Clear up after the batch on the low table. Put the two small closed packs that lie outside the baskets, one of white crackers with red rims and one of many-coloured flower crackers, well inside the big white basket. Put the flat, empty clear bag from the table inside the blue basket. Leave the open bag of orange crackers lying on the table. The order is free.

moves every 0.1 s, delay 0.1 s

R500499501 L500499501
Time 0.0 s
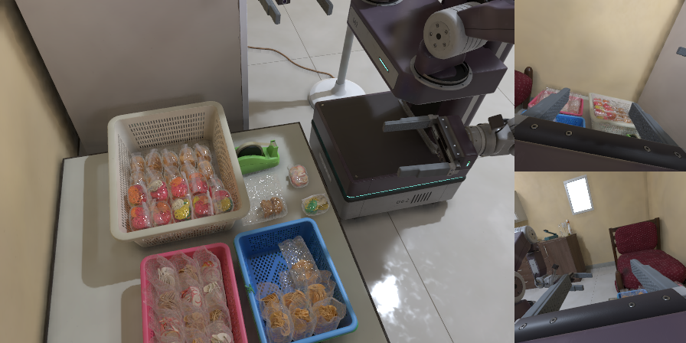C551 R524621457534507406406499466110e545574536 L569663399401507491491493599110e637594405

R500502501 L500502501
R500510501e499510500 L500509501e500510499
R500518501e500518500 L500517500e500518500
R500522501e500523500 L500521500e500522500
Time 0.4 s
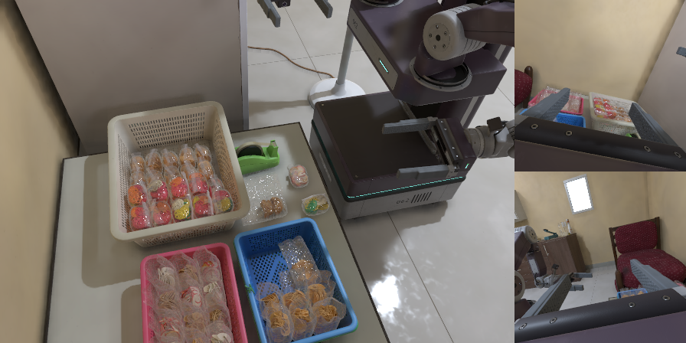C551 R524625457534507406406499466110e545578536 L569667399401507491491493599110e637599404

R500519501e501521500 L500519501e499520501
R500513501e501516500 L500513501e499514501
hold
hold
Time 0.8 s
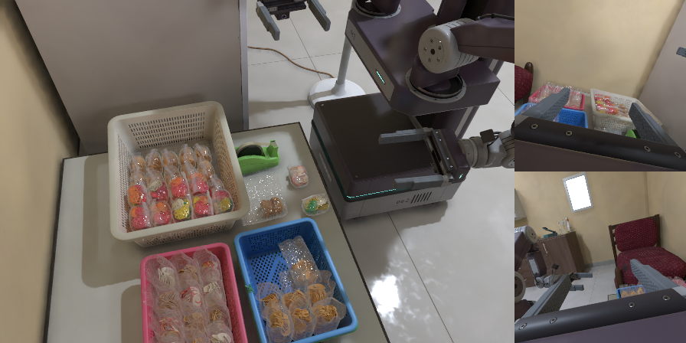C551 R524631457534507406406499466110e545584536 L569673399401507491491493599110e637604405

hold
hold
hold
L491505508499505497496
L481510516498509494490
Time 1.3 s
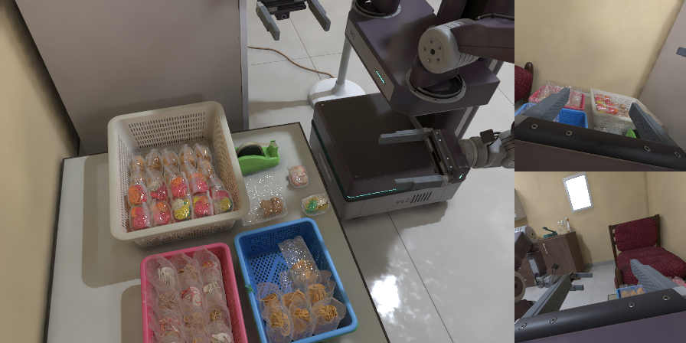C551 R524631457534507406406499466110e545584536 L569673399401507492491493599110e636604404

L473515522498513491500
L470517526497515489494
L468518528496516489500
L467519529496516489493
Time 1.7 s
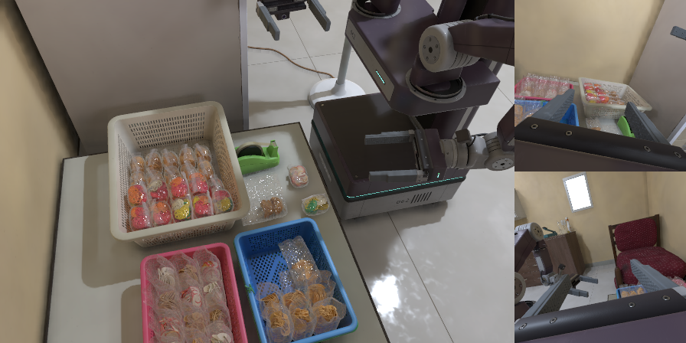C551 R524631457534507406406499466110e545584536 L557679408403520511510496599094e622602401

L464521530495515488500
L462522531494514487492
L461523532494511486500
L460523532493509486493
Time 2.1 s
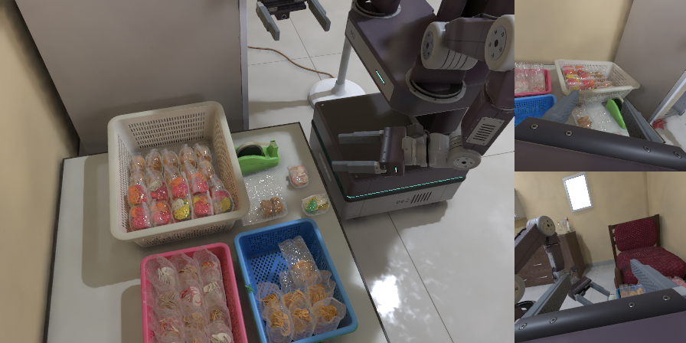C551 R524631457534507406406499466110e546584536 L542689420412538529531499595079e599599403

L459524531493506486500
L459523530493503486492
L459523530493499486500
L459523529493496486492
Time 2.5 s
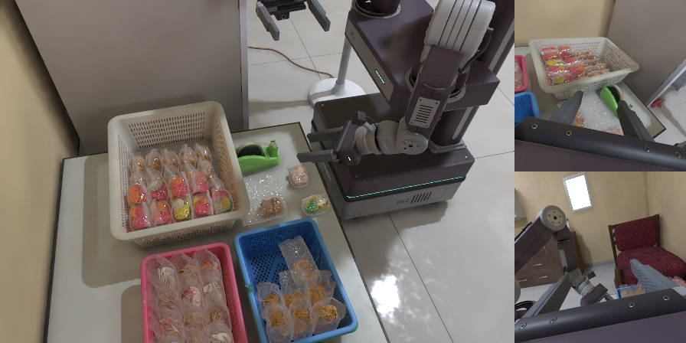C551 R523631457534507406406499466110e546584536 L524699432424557531538500592064e575596416

L461526526494492486500
L463529524495490486500
L468532520497492490500
L473535516498495494500
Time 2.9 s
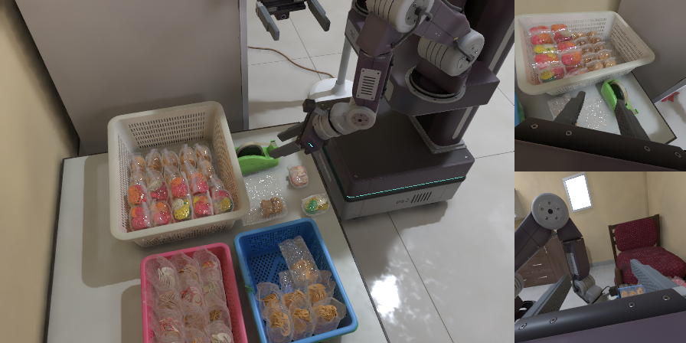C551 R523631457534507406406499466110e546584536 L508711443435573520530500596056e557599434

L480538510
L485539506499498500497
L489532503500499500497
L493523502500499500500
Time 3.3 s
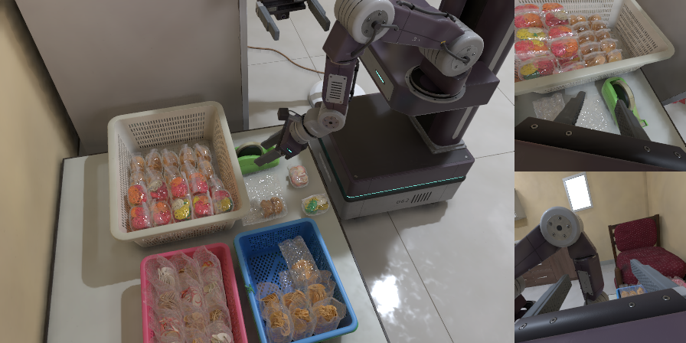C551 R523631457534507406406499466110e546584536 L500727447437576518527500596053e547613437

L496512500
hold
hold
hold
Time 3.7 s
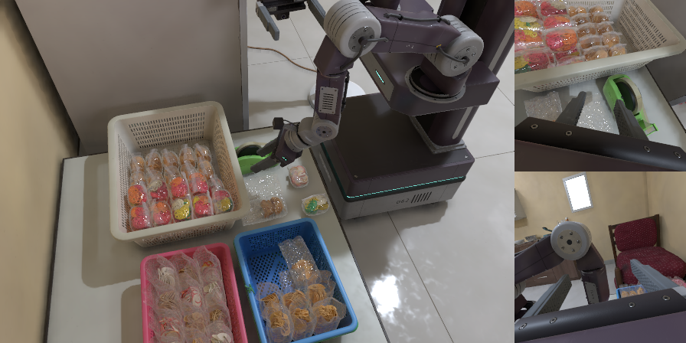C551 R523631457534507406406499466110e546584536 L498731447437576517526500597053e546616437

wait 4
L501498500
hold
hold
hold
L500508500
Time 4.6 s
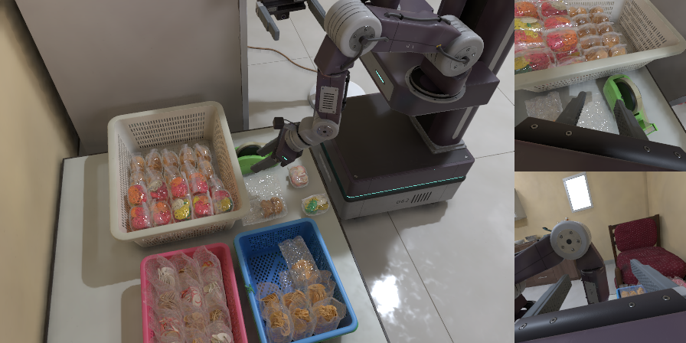C551 R523631457534507406406499466110e546584536 L498731447437576517526500597053e546616437

L501517500
L502524499
L502526499
L502527499
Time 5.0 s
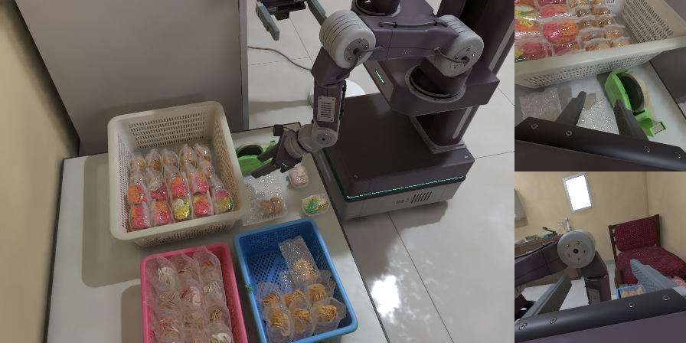C551 R523631457534507406406499466110e546584536 L498740447437576517526500597053e544625436

L502526499500499500500
L502521499
L502516500
L501509500
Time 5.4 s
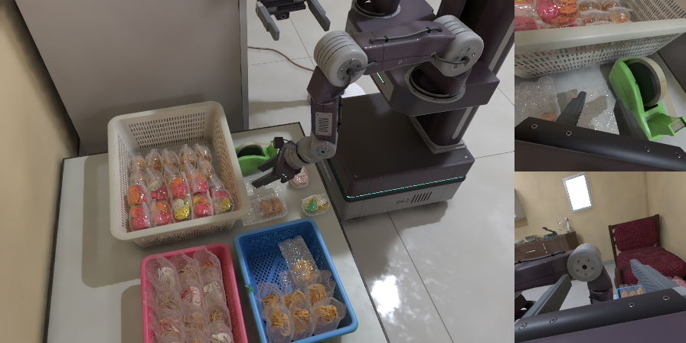C551 R523631457534507406406499466110e546584536 L499750446437576517525499597053e542635435

hold
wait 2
L501500500
L500502500
L500504500
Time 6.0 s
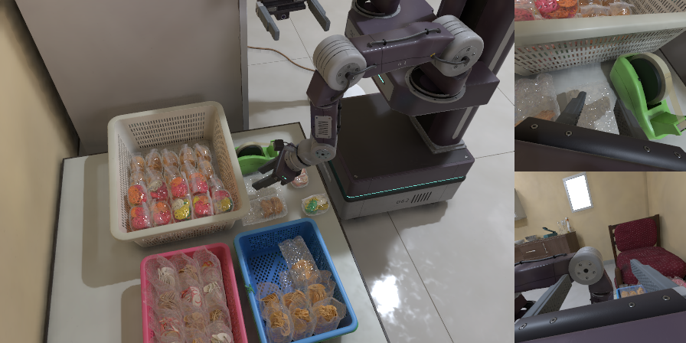C551 R523631457534507406406499466110e546584536 L499751446437576517525500597053e542636435

L500505500
L500505500
L501506500
L501506500
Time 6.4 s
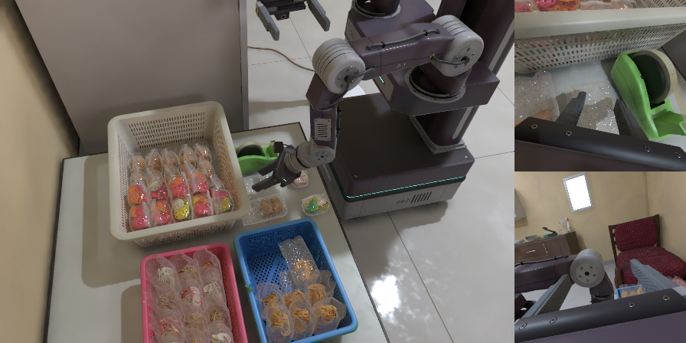C551 R523631457534507406406499466110e546584536 L499753446437576517525500597053e542639435

L500505500
L500505500
L501505500
L501505500
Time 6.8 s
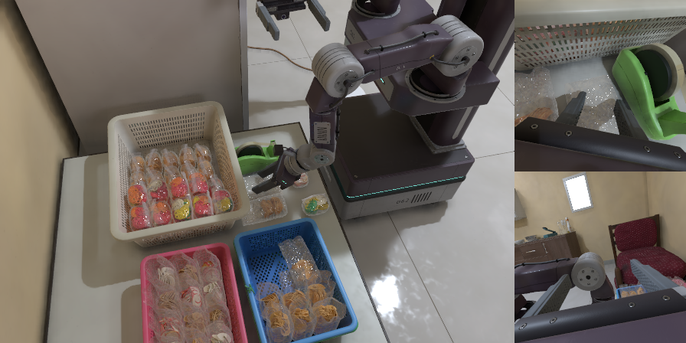C551 R523631457534507406406499466110e546584536 L499756446437576517525500597053e542641435

L500499500
hold
hold
L501499501
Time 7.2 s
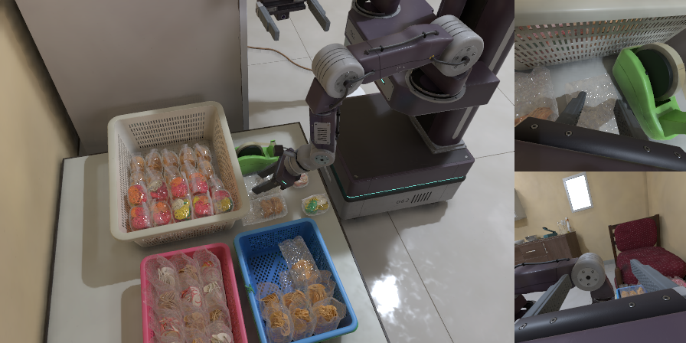C551 R523631457534507406406499466110e545584536 L499756446437576517525500597053e542641435

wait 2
L501501500500500500496
L501502500500500500490
L501502500500500500490
L501502500500500500490
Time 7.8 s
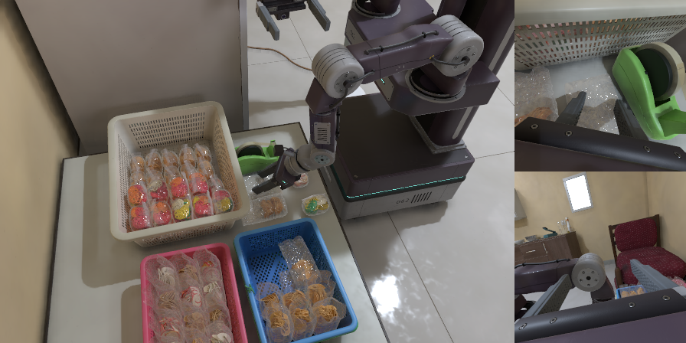C551 R524631457534507406406499466110e545584536 L499756446436575517525500597044e542641435

L501502500500500500490
L501502500500500499490
L501502500499500499490
L501502501499500499490
